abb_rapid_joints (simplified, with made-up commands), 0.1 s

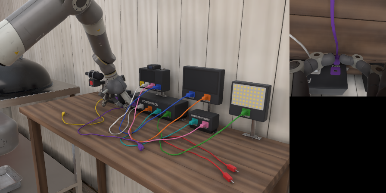R joints 27 46 49 103 -80 43 -42, 706 96 33, 38 1 -92, -2 100 1, 8, tips 0 -18 158, 30 121 160, 0 14 160, -30 126 156. Torso joints 723. Base. Camera -51 -783 392, 70 67 -25, 69 -72 0
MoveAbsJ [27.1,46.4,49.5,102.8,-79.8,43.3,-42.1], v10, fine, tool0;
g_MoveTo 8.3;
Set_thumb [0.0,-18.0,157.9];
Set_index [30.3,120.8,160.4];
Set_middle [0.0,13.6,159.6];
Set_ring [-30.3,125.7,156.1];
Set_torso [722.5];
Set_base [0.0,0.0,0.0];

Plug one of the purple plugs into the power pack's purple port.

MoveAbsJ [27.0,45.4,48.8,104.3,-81.5,41.4,-38.9], v60, fine, tool0;
g_MoveTo 0.0;
Set_thumb [0.0,-6.9,150.3];
Set_index [30.3,125.9,155.1];
Set_middle [0.0,-3.4,149.3];
Set_ring [-30.3,126.5,155.5];
Set_base [-0.1,0.0,0.0];
